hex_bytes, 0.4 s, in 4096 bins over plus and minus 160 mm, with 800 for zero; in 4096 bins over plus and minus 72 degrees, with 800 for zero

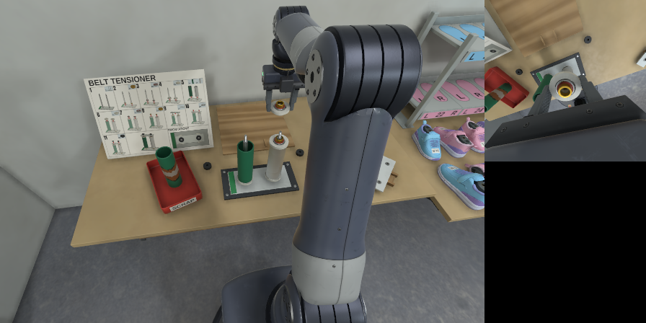R 112 442 568, 1 100 0, 100 -1 6, 57. Base. Head -8 51. Camera 729, 0 78 63, 100 0 0

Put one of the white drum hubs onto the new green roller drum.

5F04D67868028077AA925800800800800800
